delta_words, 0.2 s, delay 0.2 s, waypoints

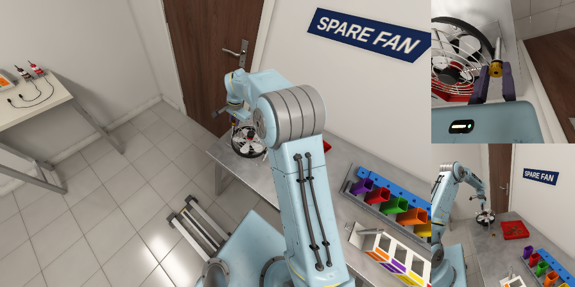R 76 529 489, -1 100 0, -71 0 70, 23. Camera 661, 0 83 56, 100 0 0

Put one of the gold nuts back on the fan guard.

R right 8 up 3 away 6 cw 45 close 23
